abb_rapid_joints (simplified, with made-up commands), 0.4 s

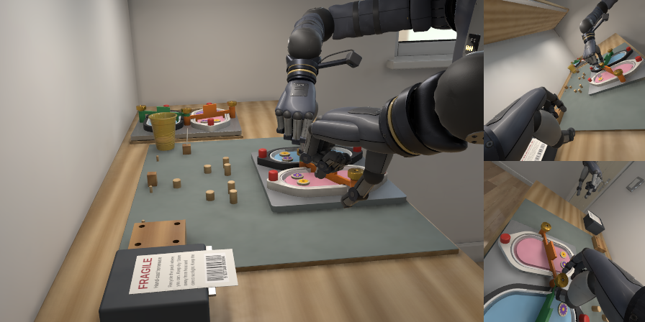R joints 81 33 -91 107 77 -50 6, 479 8 72, 0 -1 -100, 34 94 -1, 18, tips 15 24 124, 15 70 125, 7 43 72, -10 39 62, -21 39 56. L joints 33 71 -25 86 128 -66 -67, 525 366 147, 19 -36 -91, -42 81 -41, 22, tips 15 -21 124, 15 -72 125, 6 -43 74, -10 -40 66, -22 -39 59. Torso joints 636. Base. Camera 683 868 360, -8 -94 -33, -99 10 -3
T_ROB_R: MoveAbsJ [81.0,32.7,-91.3,106.7,77.3,-49.9,5.6], v10, fine, tool0;
T_ROB_R: g_MoveTo 17.8;
T_ROB_R: Set_thumb [14.9,24.0,123.8];
T_ROB_R: Set_index [14.9,70.2,125.3];
T_ROB_R: Set_middle [6.5,43.3,71.9];
T_ROB_R: Set_ring [-9.5,39.4,62.4];
T_ROB_R: Set_little [-21.4,39.2,56.2];
T_ROB_L: MoveAbsJ [32.7,70.8,-25.5,86.2,127.5,-66.3,-66.9], v10, fine, tool0;
T_ROB_L: g_MoveTo 22.0;
T_ROB_L: Set_thumb [15.0,-20.9,124.1];
T_ROB_L: Set_index [15.2,-72.4,125.3];
T_ROB_L: Set_middle [6.5,-43.4,74.2];
T_ROB_L: Set_ring [-9.6,-40.4,66.0];
T_ROB_L: Set_little [-21.6,-39.3,59.5];
Set_torso [636.3];
Set_base [0.0,0.0,0.0];

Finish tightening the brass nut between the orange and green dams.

T_ROB_R: MoveAbsJ [77.3,25.8,-83.9,89.4,106.8,-66.2,-52.9], v200, fine, tool0;
T_ROB_R: g_MoveTo 12.5;
T_ROB_R: Set_thumb [14.9,27.0,124.8];
T_ROB_R: Set_index [14.9,65.2,125.3];
T_ROB_R: Set_middle [6.5,42.8,73.1];
T_ROB_R: Set_ring [-10.4,40.2,65.6];
T_ROB_R: Set_little [-21.4,39.2,59.6];
T_ROB_L: MoveAbsJ [32.9,70.7,-25.5,85.9,127.5,-66.6,-67.0], v10, fine, tool0;
T_ROB_L: g_MoveTo 21.9;
T_ROB_L: Set_thumb [15.1,-20.3,124.3];
T_ROB_L: Set_index [15.9,-72.6,125.5];
T_ROB_L: Set_middle [6.4,-43.5,74.4];
T_ROB_L: Set_ring [-9.7,-40.3,65.6];
T_ROB_L: Set_little [-21.4,-39.3,59.5];
Set_torso [635.3];
